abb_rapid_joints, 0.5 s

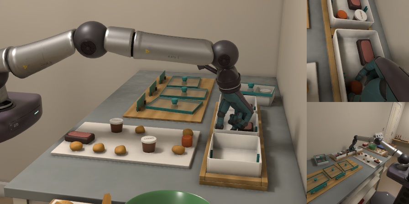R joints 1 72 19 25 -6 71 -43, 756 76 889, -23 -24 -94, 64 69 -33, 17, tips 15 24 124, 15 68 125, 7 44 67, -10 42 60, -22 40 55. Torso joints 631. Base. Camera 800 -1045 1322, -21 93 -30, 97 22 0
MoveAbsJ [1.0,71.8,19.0,24.7,-5.8,71.4,-42.5], vmax, fine, tool0;
g_MoveTo 17.4;
Set_thumb [15.3,23.7,124.4];
Set_index [15.2,68.4,125.0];
Set_middle [6.6,43.9,67.3];
Set_ring [-10.4,41.5,60.1];
Set_little [-21.6,40.0,54.6];
Set_torso [630.9];
Set_base [0.0,0.0,0.0];

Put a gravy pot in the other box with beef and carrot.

MoveAbsJ [-0.2,71.6,18.8,17.6,-5.8,78.0,-42.1], vmax, fine, tool0;
g_MoveTo 24.8;
Set_thumb [15.3,17.2,124.4];
Set_index [15.2,76.4,125.0];
Set_middle [6.6,43.8,72.6];
Set_ring [-10.3,39.5,63.4];
Set_little [-21.7,39.0,58.9];
Set_base [0.0,0.2,0.0];
